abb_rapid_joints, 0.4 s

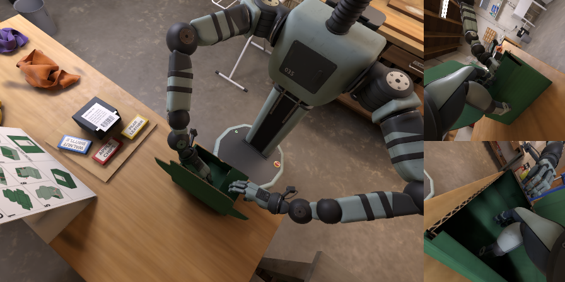R joints 94 23 49 78 15 -28 -117, 513 -60 14, 8 2 -100, -10 99 1, 73, tips 11 -4 104, 17 82 106, 3 82 105, -11 83 102. L joints 80 55 70 102 5 -18 -124, 485 92 80, 25 -41 -88, -11 89 -45, 58, tips 13 -5 105, 18 -76 105, 3 -75 105, -10 -75 102. Torso joints 764. Base. Camera 726 71 805, -40 -22 -89, -65 75 11
T_ROB_R: MoveAbsJ [93.9,23.0,48.9,78.5,15.4,-27.9,-116.8], vmax, fine, tool0;
T_ROB_R: g_MoveTo 73.3;
T_ROB_R: Set_thumb [11.1,-3.8,104.0];
T_ROB_R: Set_index [17.2,82.2,106.2];
T_ROB_R: Set_middle [3.3,82.0,104.8];
T_ROB_R: Set_ring [-10.6,83.3,102.2];
T_ROB_L: MoveAbsJ [80.3,54.6,69.7,102.0,5.1,-18.5,-123.8], vmax, fine, tool0;
T_ROB_L: g_MoveTo 58.0;
T_ROB_L: Set_thumb [12.8,-4.5,104.6];
T_ROB_L: Set_index [17.6,-75.7,105.3];
T_ROB_L: Set_middle [3.4,-74.5,105.1];
T_ROB_L: Set_ring [-10.3,-74.6,102.3];
Set_torso [763.5];
Set_base [0.0,0.0,0.0];

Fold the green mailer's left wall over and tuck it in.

T_ROB_R: MoveAbsJ [92.6,22.5,48.5,77.3,15.2,-28.0,-117.1], vmax, fine, tool0;
T_ROB_R: Set_thumb [12.1,-2.7,104.3];
T_ROB_R: Set_index [17.8,84.0,105.8];
T_ROB_R: Set_middle [3.2,82.0,105.0];
T_ROB_R: Set_ring [-10.6,83.1,102.3];
T_ROB_L: MoveAbsJ [80.6,51.6,68.4,101.1,7.0,-14.2,-123.3], vmax, fine, tool0;
T_ROB_L: g_MoveTo 36.6;
T_ROB_L: Set_thumb [12.8,-12.8,104.6];
T_ROB_L: Set_index [17.6,-67.2,105.3];
T_ROB_L: Set_middle [3.4,-65.8,105.1];
T_ROB_L: Set_ring [-10.3,-64.4,102.3];
